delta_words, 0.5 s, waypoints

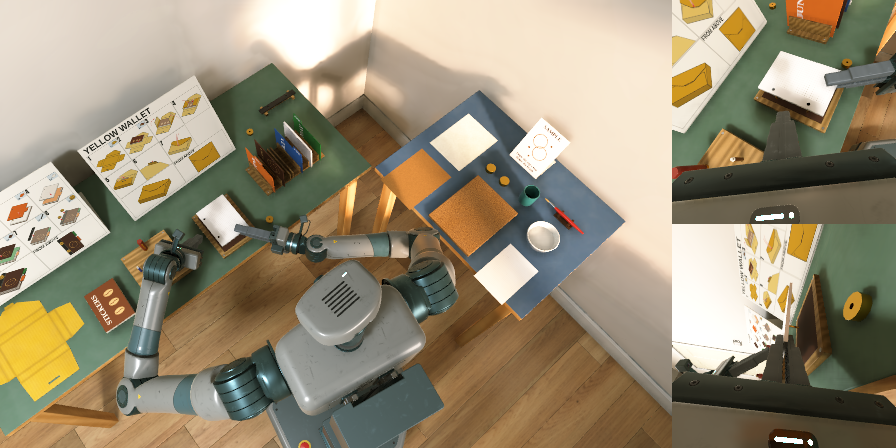R -266 1576 641, -97 3 26, 4 100 4, 5. L -385 1548 594, 17 76 62, 96 0 -27, 0. Base. Camera 1628, 3 92 39, 100 -3 0

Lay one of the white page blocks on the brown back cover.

R down 14 near 1 tipaway 2 tipright 2 close 5 L right 0 B500500500
